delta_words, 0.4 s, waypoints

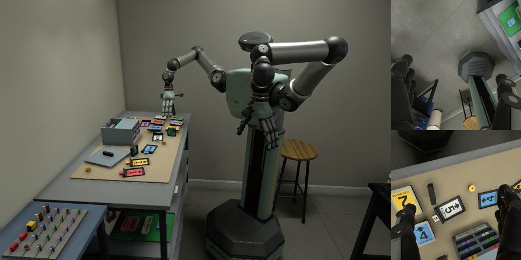R -148 537 1548, 8 95 -29, -23 -27 -94, 126, tips 0 -75 145, 23 74 147, 0 74 147, -23 74 147. L 230 388 864, 0 100 0, -66 0 75, 126, tips 0 76 145, 23 -74 147, 0 -74 147, -23 -74 147. Base. Camera 718, 1 39 92, 100 -2 0

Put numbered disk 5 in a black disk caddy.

R left 1 up 16 away 42 tipaway 13 ccw 1 tipleft 6 L right 0 tipaway 0 B500500500
